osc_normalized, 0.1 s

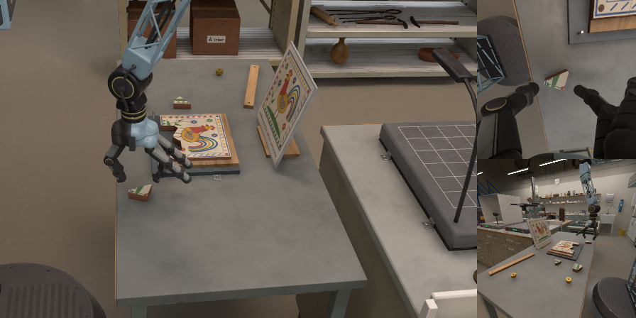R 418 -39 71, 5 0 -100, 98 -19 5, 67, tips 0 -46 176, 30 125 157, 0 44 178, -30 125 157. Base. Camera 350 -1277 1013, 21 79 -58, 98 -21 7

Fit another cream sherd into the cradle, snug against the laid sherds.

[-0.003, -0.003, -0.005, 0.001, 0.012, 0.002, 0.12, 0.000, 0.000, 0.000, 0.000, 0.000, 0.000, 0.000, 0.000, 0.000, 0.000, 0.000, 0.000, 0.000, 0.000, 0.000]
